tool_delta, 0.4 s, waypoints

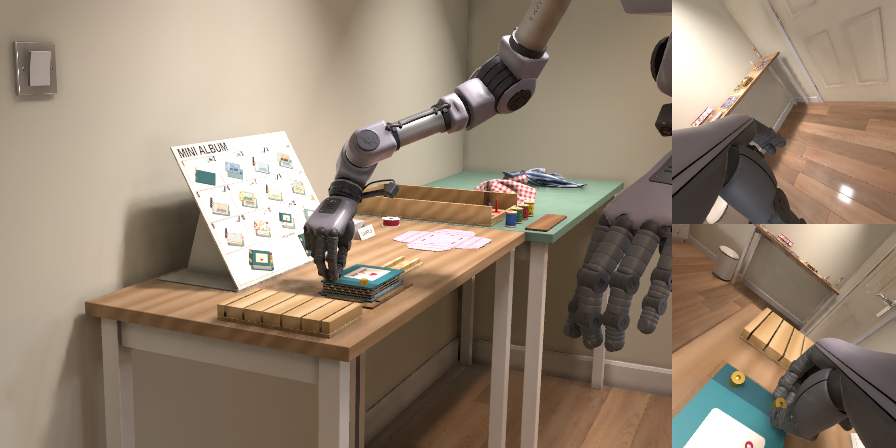R 1 390 1557, -2 100 -3, -49 -3 -87, 8, tips 14 35 124, 22 59 125, 5 57 125, -12 41 59, -27 38 54. L 241 200 665, 0 100 0, 88 0 48, 96, tips 15 12 123, 26 -105 124, 5 -106 125, -16 -106 122, -40 -102 103. Base. Camera 439, 0 19 98, 100 -1 0

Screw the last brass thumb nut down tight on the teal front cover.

R500501500497496575492t502510497i499494498m500496498r500502497l500502497 L500500500500500500500 B500500500
